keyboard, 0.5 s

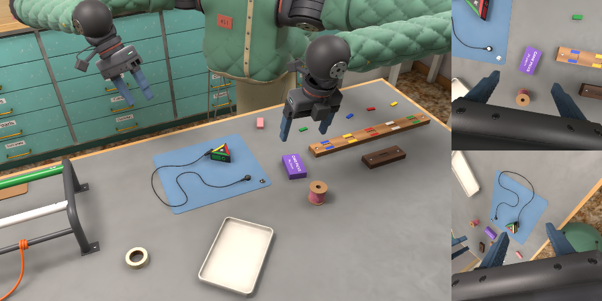R -238 550 858, 40 88 -25, -76 47 44, 66. L 161 592 752, -12 98 13, 95 8 31, 92. Camera 735, -2 65 76, 100 4 0

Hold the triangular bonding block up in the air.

R> d35 f3 w29 k7 e1 l11 x21 L> a68 f22 w30 i5 q20 j2 x8
